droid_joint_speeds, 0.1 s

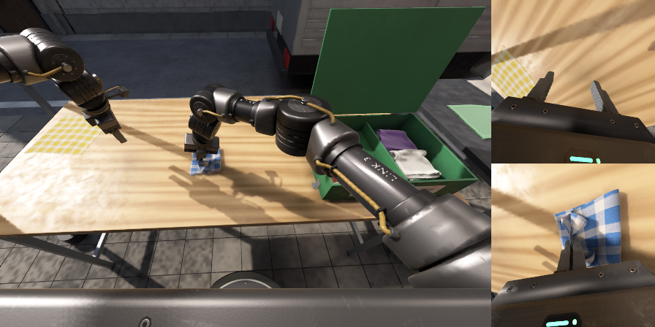R joints 83 -18 -93 49 -65 -7 150, 576 177 836, 18 29 -94, 12 -95 -27, 3. L joints 108 47 -114 86 -74 -4 -106, 613 452 936, 25 17 -95, -77 -56 -30, 71. Torso joints 687. Base. Head 0 52. Camera 125 0 1375, 61 0 -79, 0 -100 0

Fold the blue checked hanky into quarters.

[-0.08, 0.02, 0.00, 0.01, 0.11, -0.03, -0.03, 0.95, 0.00, -0.01, 0.00, -0.01, 0.00, 0.00, 0.00, 0.36, 0.000, 0.000, 0.000, 0.00, 0.00, 0.00]
